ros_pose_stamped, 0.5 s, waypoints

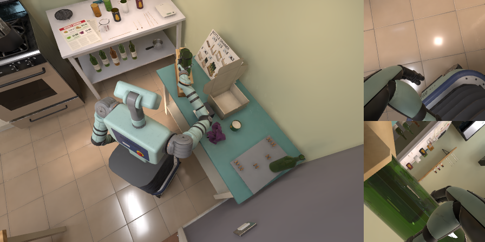R 636 68 1105, 100 -5 0, 5 100 1, 69, tips 14 -7 104, 19 75 105, 5 75 106. L 33 268 468, 15 -77 -62, -1 -63 78, 81, tips 13 10 103, 18 -89 104, 3 -90 105. Base. Camera -186 -341 2036, 39 19 -90, 51 -86 4
right_pose: {position: {x: 0.6364, y: 0.0683, z: 1.1054}, orientation: {x: 0.022, y: 0.708, z: -0.016, w: 0.706}}
right_gripper: {position: 0.0693}
right_thumb: {thumb_x: 0.0137, thumb_y: -0.0069, thumb_z: 0.1041}
right_index: {index_x: 0.0190, index_y: 0.0750, index_z: 0.1055}
right_middle: {middle_x: 0.0046, middle_y: 0.0750, middle_z: 0.1061}
left_pose: {position: {x: 0.0327, y: 0.2684, z: 0.4679}, orientation: {x: 0.899, y: 0.027, z: 0.069, w: 0.432}}
left_gripper: {position: 0.0806}
left_thumb: {thumb_x: 0.0128, thumb_y: 0.0103, thumb_z: 0.1033}
left_index: {index_x: 0.0178, index_y: -0.0890, index_z: 0.1043}
left_middle: {middle_x: 0.0035, middle_y: -0.0895, middle_z: 0.1053}
base: {forward: 0.0000, left: 0.0000, turn_left: 0.000}

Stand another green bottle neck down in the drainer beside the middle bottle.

right_pose: {position: {x: 0.6360, y: 0.0689, z: 1.0956}, orientation: {x: 0.022, y: 0.703, z: -0.016, w: 0.710}}
right_gripper: {position: 0.0539}
right_thumb: {thumb_x: 0.0126, thumb_y: 0.0258, thumb_z: 0.1063}
right_index: {index_x: 0.0173, index_y: 0.0471, index_z: 0.1020}
right_middle: {middle_x: 0.0042, middle_y: 0.0620, middle_z: 0.1046}
left_pose: {position: {x: 0.0326, y: 0.2684, z: 0.4680}, orientation: {x: 0.899, y: 0.027, z: 0.069, w: 0.432}}
left_thumb: {thumb_x: 0.0127, thumb_y: 0.0102, thumb_z: 0.1033}
left_middle: {middle_x: 0.0034, middle_y: -0.0894, middle_z: 0.1053}
base: {forward: -0.0001, left: -0.0003, turn_left: 0.000}
